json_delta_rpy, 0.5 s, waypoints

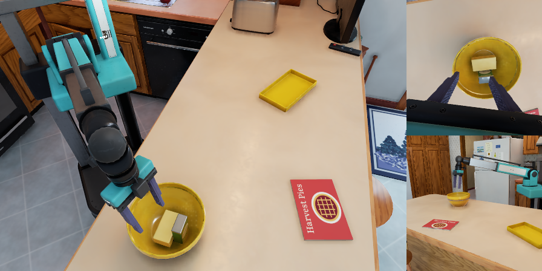R 839 52 178, 15 11 -98, -49 87 2, 78. Camera 1219 36 877, -60 29 -74, 45 89 -2

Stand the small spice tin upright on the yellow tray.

{"arm": {"position": {"x": 11.4, "y": 64.6, "z": -20.2}, "rotation": {"roll": 1.6, "pitch": -5.4, "yaw": 14.7}, "grip": 0.59}}
